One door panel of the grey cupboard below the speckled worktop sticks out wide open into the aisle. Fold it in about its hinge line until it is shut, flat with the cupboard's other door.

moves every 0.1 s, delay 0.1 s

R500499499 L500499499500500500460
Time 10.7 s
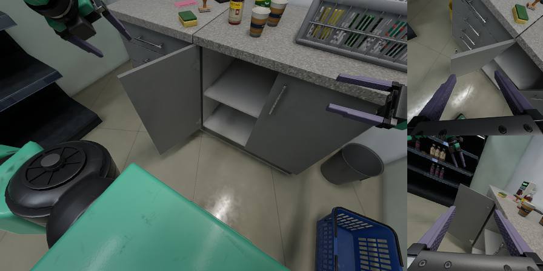C557 R578565324414509550546471584080e598579230 L440556358505579562588468535080e399540268

L499502502500500500460
L498506507500501501460
L496513517499502503460
L493520528499503505465
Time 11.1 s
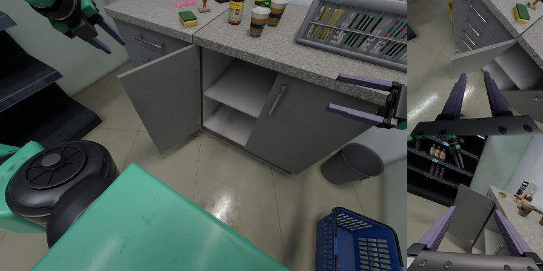C557 R578565324414509550546471584080e598579230 L439559362504579561589470533005e400539270

L490526536498503506500
L489529541498503506500
L488530542499504506500
L488530542499504507500
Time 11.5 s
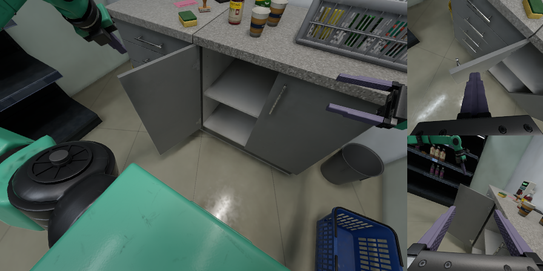C557 R578565324414509550546471584080e598579230 L435570377501581558593478530000e401540279

L488531542499503507500
L489533542499504507500
L490534540499504507500
L490536537499504507500
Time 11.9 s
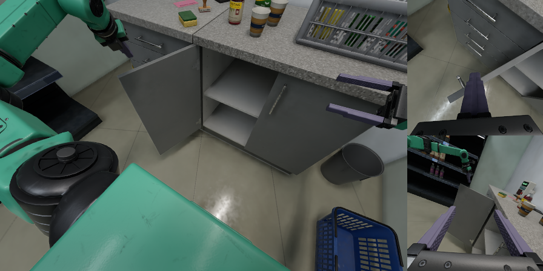C557 R578565324414509550546471584080e598579230 L429586397495583555596489524000e409547297

L491538532499503507500
L493538526500503506500
L496531518500503505500
L498521509500502504500
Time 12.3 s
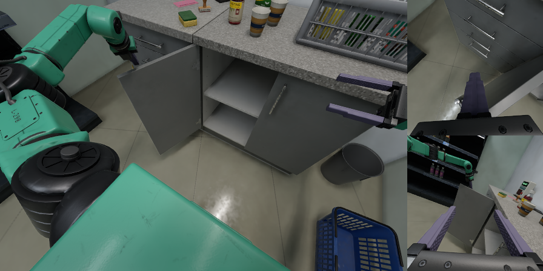C557 R578565324414509550546471584080e598579229 L426603409491584553598498519000e416554306

L499511503
hold
hold
hold
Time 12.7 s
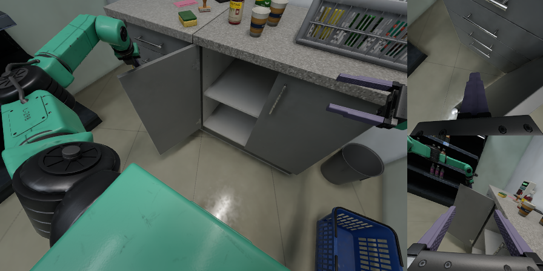C557 R578565324414509550546471584080e598579229 L426606410490584553598500519000e417555307

L501499499
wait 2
L501497498
hold
L500498498
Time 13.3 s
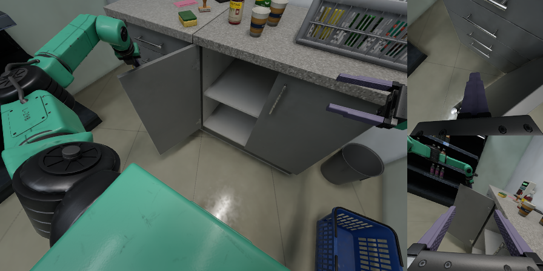C557 R578565324414509550546471584080e598579230 L426606410490584554598500519000e417554307

hold
hold
L504499495
L508499490
L511498485
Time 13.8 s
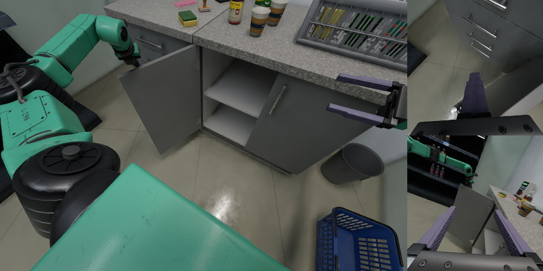C557 R578565324414509550546471584080e598579229 L427606409490584554598500519000e417554307

L513498481
L516499478500502500500
L519500475499504500500
L523499471500506500500
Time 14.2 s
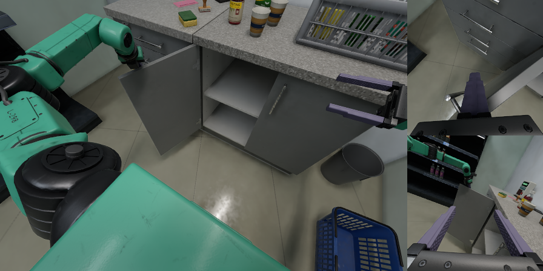C557 R578565324414509550545471584080e598579229 L432606402490584554598500518000e412551302

L528499468500507500500
L535499465500507500500
L540499465499507500500
L544499468499508499500
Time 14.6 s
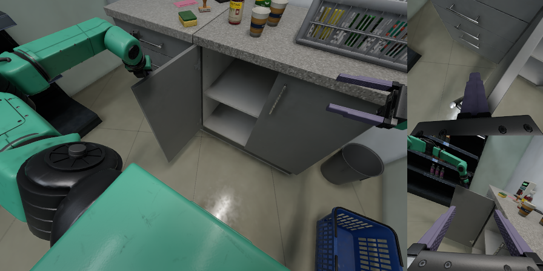C557 R578565324414509550545471584080e598579230 L447606387496583555600501507000e408546295

L546499472500508499500
L548499476500508500500
L550499479499508500500
L552499484499507500500
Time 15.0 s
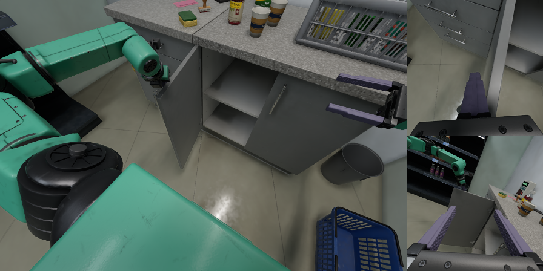C557 R578565324414509550545471584080e598579230 L464606377501584555600500497000e409547297

L552499487500507500500
L551499491500508499500e524516525
L549499495500508499500
L548498500501508500500
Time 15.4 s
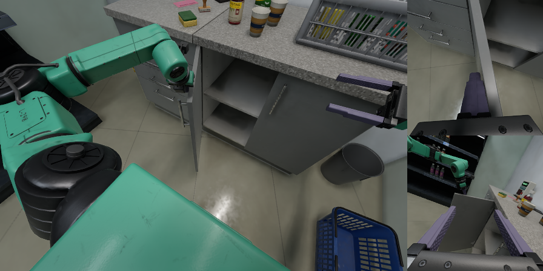C557 R578565324414509550546471584080e598579230 L489606371509584554599500484000e420556310

L547500502501508500500
L546500506502508499500
L546499509504508498500
L545500513506508497500
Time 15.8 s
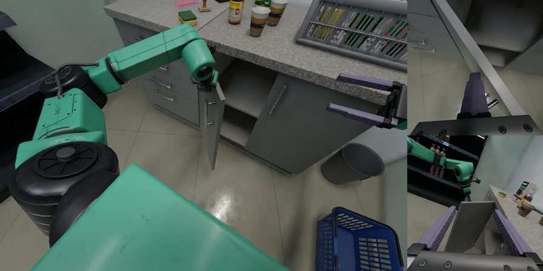C557 R578565324414509550546471584080e598579230 L510606374515583554596500473000e434562318

L544501516507508497500
L540501519508507497500
L537500521508507497500
L533500522507507497500
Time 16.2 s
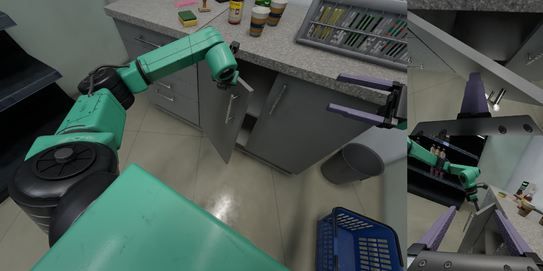C557 R578565324414509550546471584080e598579229 L529607381524577560593500462000e447565322

L530500522507506496500
L526501522506506497500
L522500522505505497500
L519500521504504497500
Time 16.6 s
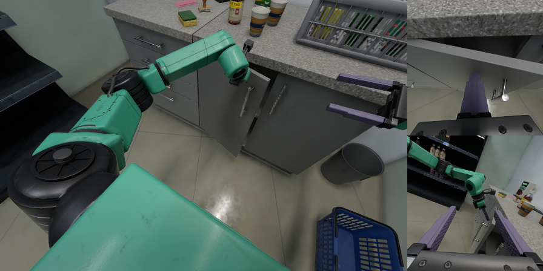C557 R578565324414509550546471584080e598579229 L542607391532571563589500454000e457567323

L516500520503504498500
L513499519502504499500
L511499517502503499500
L508499515501503499500
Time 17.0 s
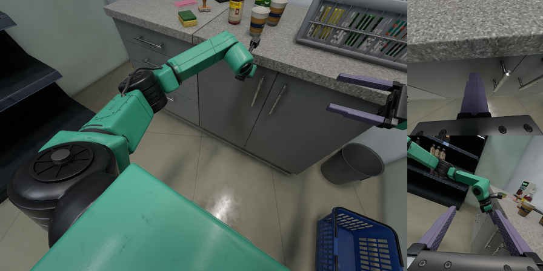C557 R578565324414509550546471584080e597579229 L549607399537568563586500449000e466566323

L506499512501502499500
L504499508501501499500
L502499505
L501499504
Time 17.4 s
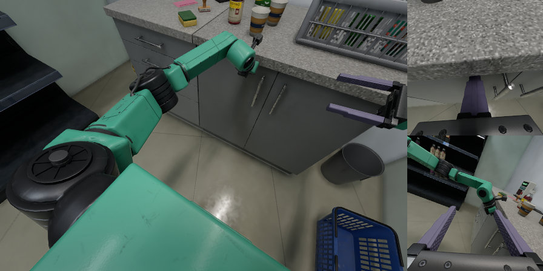C557 R578565324414509550546471584080e598579230 L552607403540567562584500446000e471566323

hold
hold
L498498500500500500500
R500500500 L494496495499500500540
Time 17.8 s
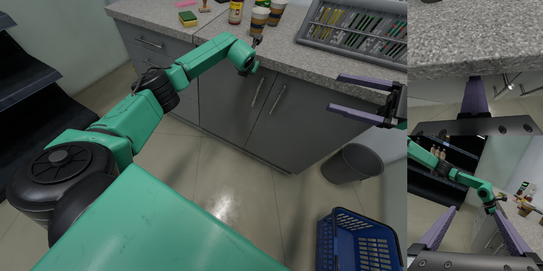C557 R578565324414509550546471584080e598579230 L553607404539568562584500446000e471566323

L488493483498500501540
L481489472496500503540
L477484465495500504540
R499499499 L476482463494500504534
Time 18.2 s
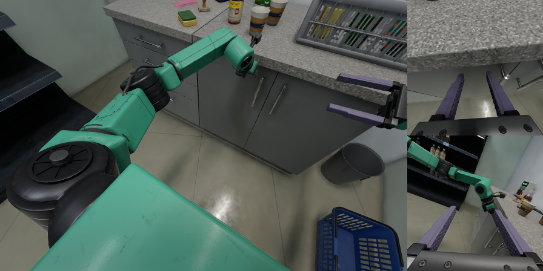C557 R578565323414509550545471584080e598579229 L547604395538571559584500446061e460565323

L478481467493500504500
L481481472494500503500
L487485480496500503500
L492490488497500502500
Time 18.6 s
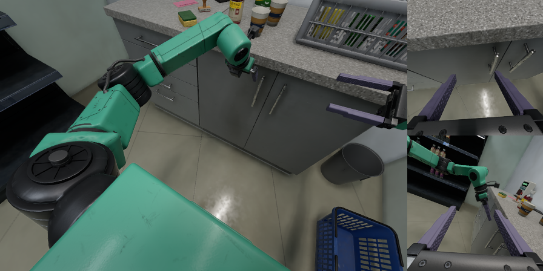C557 R578565324414509550545471584080e598579230 L539596382534577554584500446080e452562323

L496495494
hold
hold
L499499499
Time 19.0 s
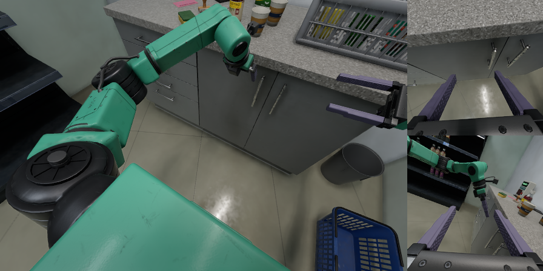C557 R578565324414509550546471584080e598579230 L537594380533579552584500446080e451561323

hold
L498499499
hold
hold
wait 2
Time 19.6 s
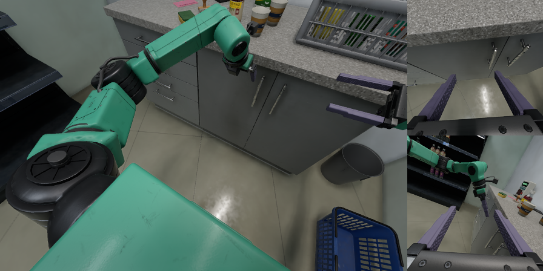C557 R578565324414509550546471584080e598579229 L537594380533579552584500446080e451561323

hold
hold
hold
hold
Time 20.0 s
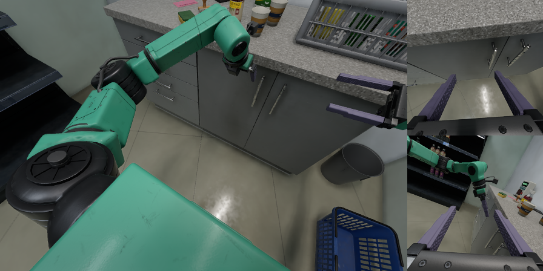C557 R578565324414509550546471584080e598579229 L537594380533579552584500446080e451561323

hold
hold
hold
hold
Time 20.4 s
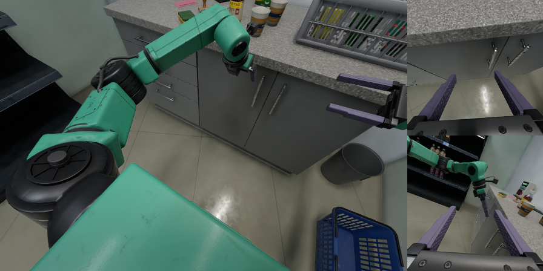C557 R578565324414509550546471584080e598579229 L537594380533579552584500446080e451561323

done
